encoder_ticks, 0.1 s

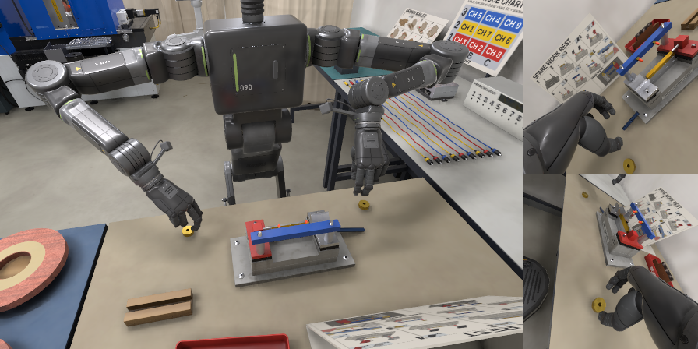R joints 80 80 -107 123 84 -33 -15, 341 -258 55, 0 0 -100, 57 82 0, 44, tips 15 17 125, 23 76 125, 6 77 125, -10 40 66, -22 39 59. L joints 82 65 -90 136 49 -70 67, 384 196 148, 0 0 -100, -98 19 0, 44, tips 15 -17 125, 24 -76 126, 6 -76 126, -10 -40 66, -21 -39 59. Torso joints 380. Base. Camera 895 -127 638, -77 11 -63, 17 98 -3
2962,2956,835,3446,2999,1673,1872,44,15,17,125,23,76,125,6,77,125,-10,40,66,-22,39,59,2977,2787,1030,3592,2602,1250,2806,44,15,-17,125,24,-76,126,6,-76,126,-10,-40,66,-21,-39,59,380,0,0,2048

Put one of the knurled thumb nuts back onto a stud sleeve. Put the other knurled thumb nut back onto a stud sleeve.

2961,2956,835,3445,2999,1674,1871,44,15,18,125,23,76,125,6,76,125,-10,40,65,-21,39,60,2912,2927,1001,3618,2559,1376,2717,44,15,-17,125,24,-76,126,6,-76,126,-10,-40,66,-21,-40,59,380,0,0,2048
